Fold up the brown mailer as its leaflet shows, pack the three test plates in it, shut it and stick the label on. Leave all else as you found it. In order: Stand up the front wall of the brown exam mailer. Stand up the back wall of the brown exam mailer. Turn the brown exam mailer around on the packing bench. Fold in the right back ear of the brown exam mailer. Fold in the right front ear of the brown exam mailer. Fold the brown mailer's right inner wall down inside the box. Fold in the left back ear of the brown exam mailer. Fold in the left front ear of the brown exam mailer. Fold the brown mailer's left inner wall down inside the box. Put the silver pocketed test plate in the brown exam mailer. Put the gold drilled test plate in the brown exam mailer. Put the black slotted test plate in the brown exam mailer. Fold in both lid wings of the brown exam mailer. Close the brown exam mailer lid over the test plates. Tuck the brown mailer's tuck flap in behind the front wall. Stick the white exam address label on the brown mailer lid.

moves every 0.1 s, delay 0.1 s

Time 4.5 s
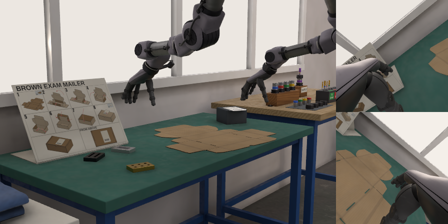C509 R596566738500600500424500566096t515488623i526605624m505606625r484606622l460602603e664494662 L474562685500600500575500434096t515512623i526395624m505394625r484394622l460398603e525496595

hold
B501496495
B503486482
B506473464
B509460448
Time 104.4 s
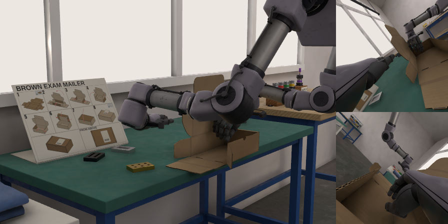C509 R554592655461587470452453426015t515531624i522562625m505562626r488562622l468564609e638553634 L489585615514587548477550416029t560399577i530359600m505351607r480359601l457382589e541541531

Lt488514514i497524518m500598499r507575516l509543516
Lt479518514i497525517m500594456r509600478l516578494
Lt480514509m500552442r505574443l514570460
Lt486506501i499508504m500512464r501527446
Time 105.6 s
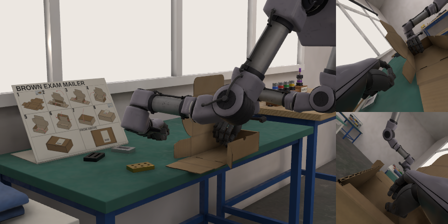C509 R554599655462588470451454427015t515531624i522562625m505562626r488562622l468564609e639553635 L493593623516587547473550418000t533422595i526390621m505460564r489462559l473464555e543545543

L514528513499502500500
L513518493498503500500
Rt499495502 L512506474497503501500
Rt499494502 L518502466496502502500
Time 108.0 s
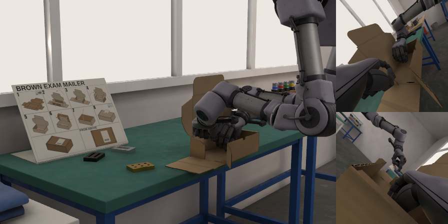C509 R554601655462587470451453427014t516533624i522562625m505562626r488562622l468564609e638553635 L534588605500596528501528404000t532422594i526390621m505460564r489462559l473464555e593545510

Rt498484502 L548496460495487499500
L556503474496484500500
L553511481497485500500
Rt498485502 L532524491498491500500
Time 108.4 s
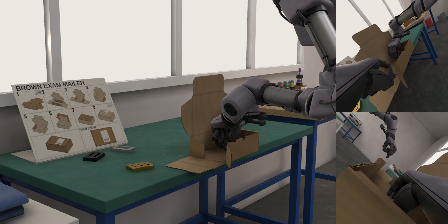C509 R554601654462587470451453427015t515532624i522562625m505562626r488562622l468564609e638553635 L553588589496598521519522404000t532422594i526390621m505460564r489462559l473464555e625532509

L509532498499497500500
Rt499484502 L484523502500504500500
L471509502500509500500
Rt499483502 L464500501500512500500
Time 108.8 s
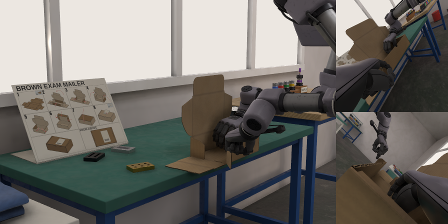C509 R554601654462587470451453427014t515533624i522562625m505562626r488562622l468564609e638553635 L554597588496598520521521404000t532422594i526390621m505460564r489462559l473464555e619535507

L464500503500512500500
R502505500500500500500 L466500508500513500500
L469499515500514500500i500501501
L473499522500515500500
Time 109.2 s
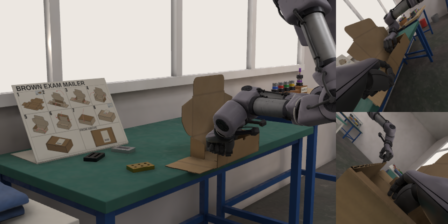C509 R554601654461587471451453427015t515532624i522562625m505562626r488562622l468564609e639553635 L540597590499598521502521402000t532422594i526390621m505460564r489462559l473464555e593540503

L477499527500516499500
L482500531500517499500i500499500
L487500533501519500500
L495500535502521500500i500498499
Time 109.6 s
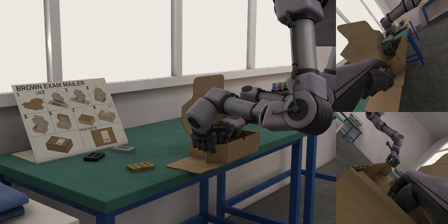C509 R554601654461587471451453427015t515532624i522562625m505562626r488562622l468564609e639553635 L531597601505598520479521404000t532422594i526391622m505460564r489462559l473464555e580549518

L501501535502523499500
L509502534502524498500
L513502530503524498500i500497499
L511501519502516498500
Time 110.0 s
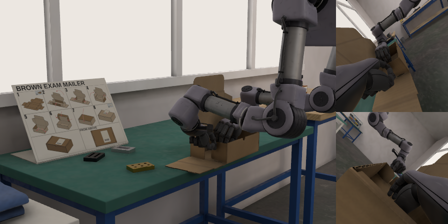C509 R554601654461587471451453427015t515532624i522562625m505562626r488562622l468564609e639553635 L532598615513597521449525418000t532422594i526391622m505460564r489462559l473464555e574554541

Li500497499
hold
Li500498499
hold
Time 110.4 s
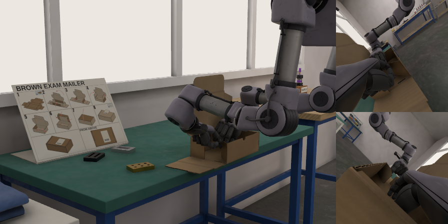C509 R554601654461587470451453427015t515532624i522562625m505562626r488562622l468564609e639553635 L534598619516596521442526423000t532422594i527389621m505460564r489462559l473464555e574555544

hold
Rt499484503
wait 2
Rt499484502 Li500500499
hold
Li500499500
Li500501501
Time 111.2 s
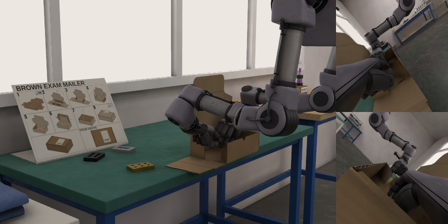C509 R554601654461587470451453427014t515532624i522562625m505562626r488562622l468564609e639553635 L534598619516596521442526423000t532422594i527390620m505460564r489462559l473464555e574555544

L508501502501505499500
L520503508503515498500i500500501
R502505500 L515497512503514497500i500499500
L493485513502502498500
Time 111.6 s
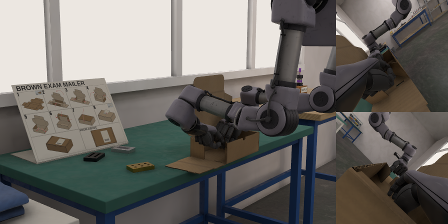C509 R554601654461587471451453427015t515532624i522562625m505562626r488562622l468564609e639553635 L539598621521596521433530432000t532422594i526390622m505460564r489462559l473464555e574555550

L476478503501490499500
L474477488502484498500i500498499
Rt499484502 L479479474503481497500i500500499
L484481465505480497500
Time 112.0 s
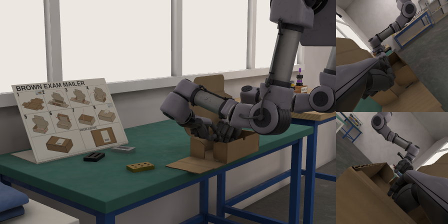C509 R554601655461587470451453427015t515532624i522562625m505562626r488562622l468564609e639553635 L530589620520595526444533424000t532422594i527389621m505460564r489462559l473464555e567553537

L490486470504485498500i500501500
L497493485502493499500
hold
L501500501
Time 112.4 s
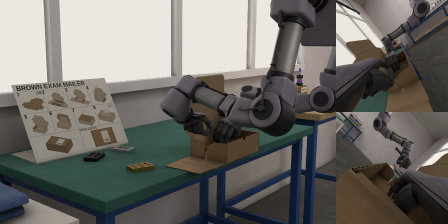C509 R554601654461587470451453427015t515531624i522562625m505562626r488562622l468564609e639553635 L527584611516593533459537417000t532422594i526390621m505460564r489462559l473464555e565548521

Rt499485502
L505504487502494499500
L515509465506484498500
Rt499485502 L523514446508478498500
